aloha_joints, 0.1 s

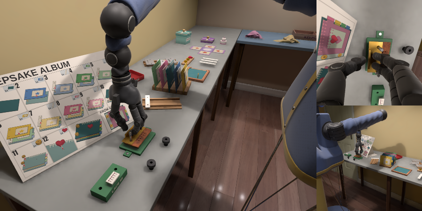R joints 103 11 -113 108 -67 10 5, 634 84 55, -6 -1 -100, -100 -1 6, 15, tips 0 -20 177, 15 18 178, -15 18 178. Torso joints 660. Base. Camera 303 552 509, 36 -77 -54, -90 -43 1
[1.801, 0.191, -1.975, 1.880, -1.166, 0.169, 0.089, 0.10, 0.000, -0.020, 0.177, 0.015, 0.018, 0.178, -0.015, 0.018, 0.178, 0.660, 0.000, 0.000, 0.000]

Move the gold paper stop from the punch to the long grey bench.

[1.801, 0.191, -1.974, 1.881, -1.165, 0.167, 0.090, 0.09, 0.000, -0.017, 0.177, 0.015, 0.016, 0.178, -0.015, 0.015, 0.178, 0.660, 0.000, 0.000, 0.000]
